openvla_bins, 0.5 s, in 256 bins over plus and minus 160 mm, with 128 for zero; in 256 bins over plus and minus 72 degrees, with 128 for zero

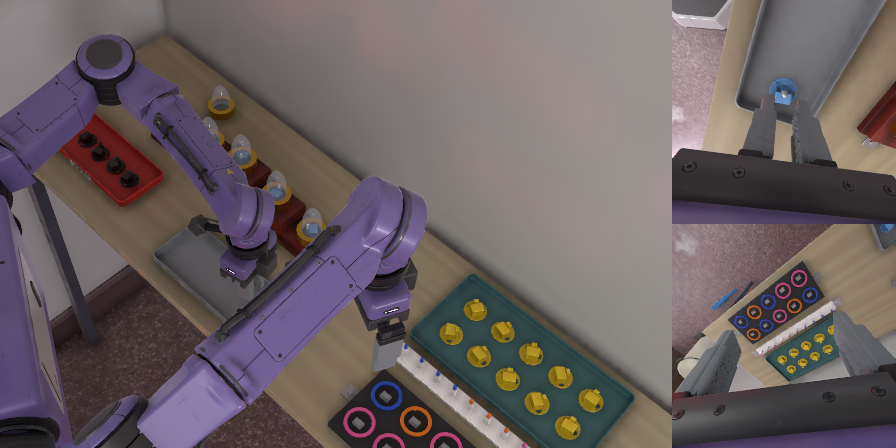R 39 122 1048, -4 60 80, -34 -76 55, 94. L -145 107 1471, -4 60 80, 52 -67 53, 20. Base. Camera 1323, 5 -60 -80

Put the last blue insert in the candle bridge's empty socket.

128 128 128 128 128 128 255 128 141 146 128 128 128 55 128 128 128
